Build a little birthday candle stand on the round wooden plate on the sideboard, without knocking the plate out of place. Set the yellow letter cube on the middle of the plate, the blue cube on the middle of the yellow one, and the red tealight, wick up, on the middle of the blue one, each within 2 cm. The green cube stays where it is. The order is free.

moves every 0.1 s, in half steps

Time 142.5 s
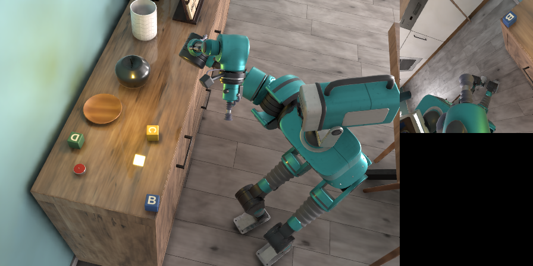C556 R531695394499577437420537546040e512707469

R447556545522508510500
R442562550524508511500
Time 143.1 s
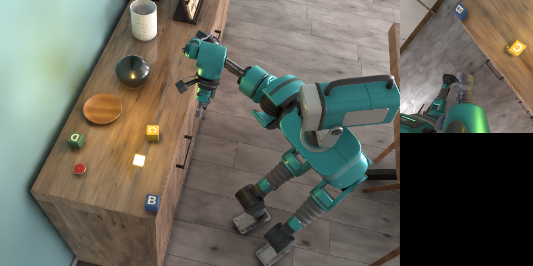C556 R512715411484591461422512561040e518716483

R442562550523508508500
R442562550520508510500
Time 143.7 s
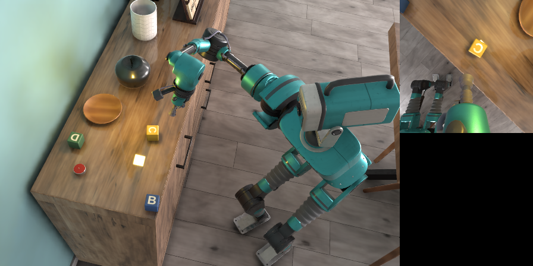C556 R494735426473595484427491568040e526721493

R467546522522508510500
R482530511515506507500
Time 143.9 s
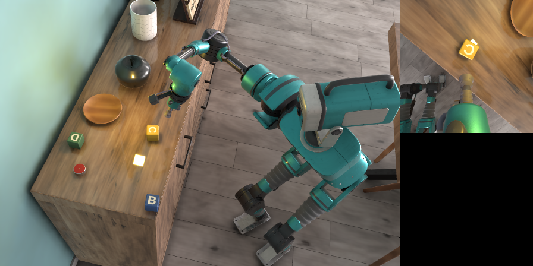C556 R490741429469595494430481569040e526722493

R493512503507502503500
hold
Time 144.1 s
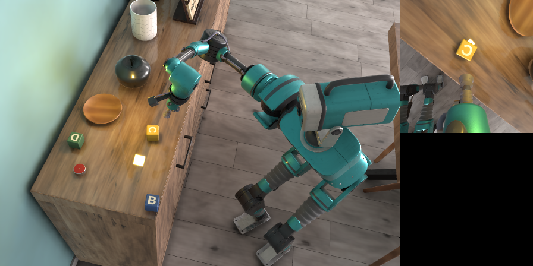C556 R490742429468595496430480569040e526722493

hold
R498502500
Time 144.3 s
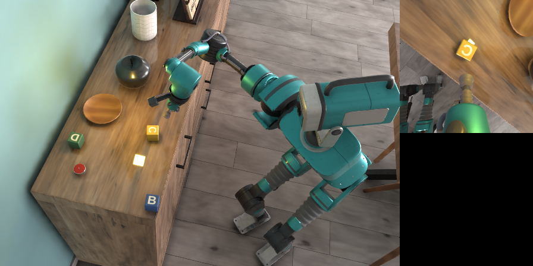C556 R490742429468595496430479569040e526722493

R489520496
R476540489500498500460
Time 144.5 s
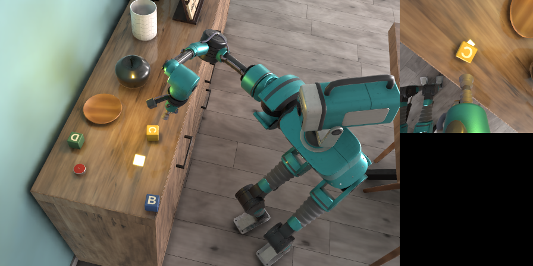C556 R489744428468595496431479569040e526722493

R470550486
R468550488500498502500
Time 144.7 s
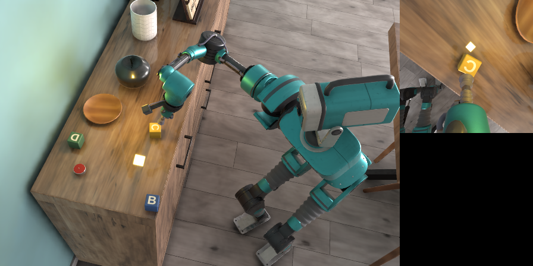C556 R484751427468595496430479568000e525723492

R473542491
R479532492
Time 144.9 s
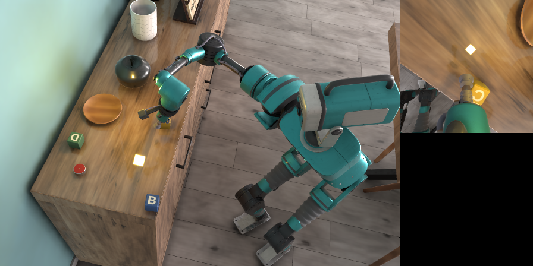C556 R482755426468595496430479568000e524724491

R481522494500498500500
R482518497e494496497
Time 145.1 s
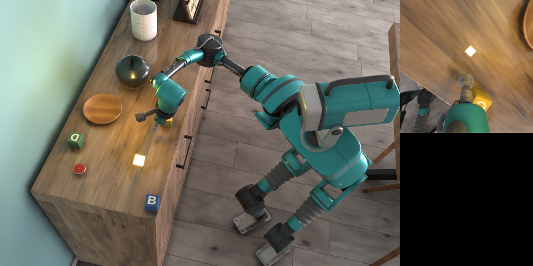C556 R479757425468595496429479567000e523725490

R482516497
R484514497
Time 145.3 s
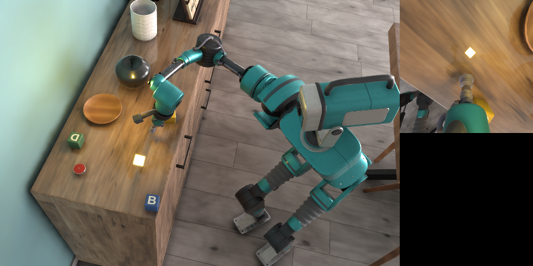C556 R478758425468595496429479567000e522724490

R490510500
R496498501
